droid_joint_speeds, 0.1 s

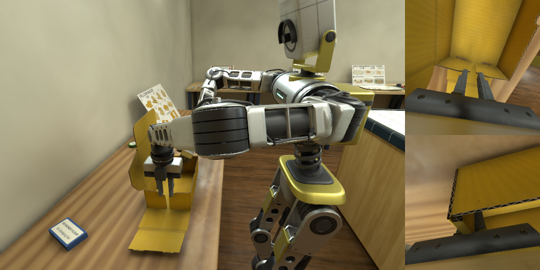R joints 94 21 -127 101 -123 54 -82, 478 -86 25, 42 0 -91, 0 100 0, 9. L joints 97 33 -115 92 -85 68 -34, 474 158 85, 1 -1 -100, -100 0 -1, 23. Torso joints 467. Base. Camera 302 670 517, 9 -91 -40, -100 -9 -1

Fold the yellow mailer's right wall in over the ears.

[0.15, 0.08, 0.04, 0.15, 0.09, 0.07, -0.04, 0.94, 0.15, 0.08, 0.05, 0.13, 0.06, 0.12, 0.03, 0.78, 0.001, 0.000, 0.000, 0.00]
